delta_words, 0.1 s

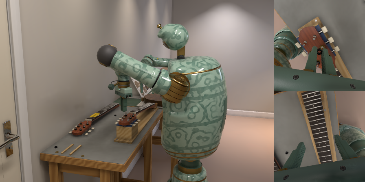R 76 444 1963, 0 100 0, 96 0 -27, 70. L -68 439 1515, 0 100 0, -50 0 86, 12. Base. Camera 606, 0 22 98, 100 -1 0

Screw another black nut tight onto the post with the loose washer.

R near 1 L right 2 away 13 ccw 4 close 12 B500500500
